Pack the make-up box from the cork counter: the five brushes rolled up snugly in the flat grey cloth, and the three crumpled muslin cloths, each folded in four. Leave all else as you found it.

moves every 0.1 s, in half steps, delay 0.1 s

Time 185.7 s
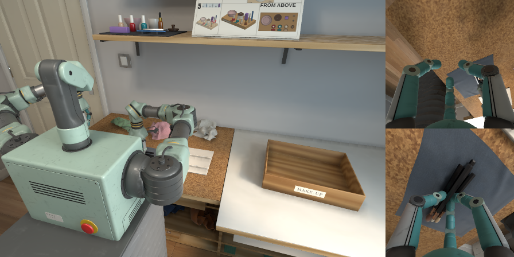C528 R439656480500600500476500403007t500483646i507506644m493505645e499589443 L371620483500600500526500597039t500528647i524486646m476486646e317581442

Rt500494501i510505502m489505502
Rt500498500i504502501m495502501
hold
hold
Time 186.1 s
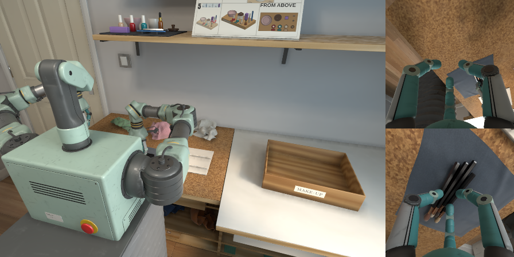C528 R439656480500600500476500403031t500477646i520511647m480511647e499589443 L371620483500600500526500597039t500528647i524486646m476486646e317581442

hold
R500486498
R502474498
R502466498
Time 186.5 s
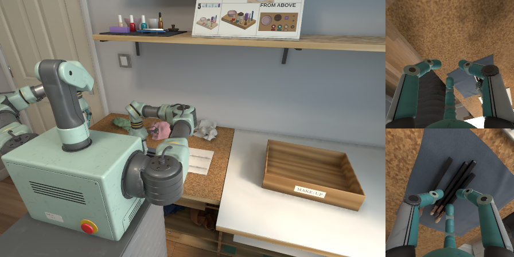C528 R439655480500600500476500403031t500477646i520511647m480511647e499588443 L371620483500600500526500597039t500528647i524486646m476486646e317581442

R504466496
R506472496
R508476497500502500500
R512480499500512500500
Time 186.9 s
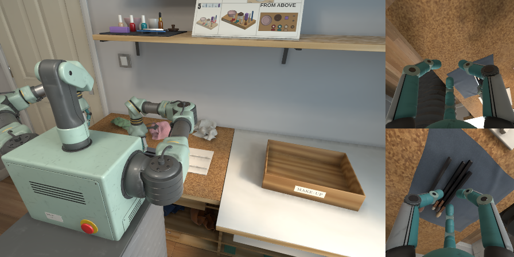C528 R439650480500600500476500403031t500477646i520511647m480511647e499585443 L371620483500600500526500597039t500528647i524486646m476486646e317581442

R516482497500524500500
R524484496500534500500
R531486494500538500500
R539488493500538500500
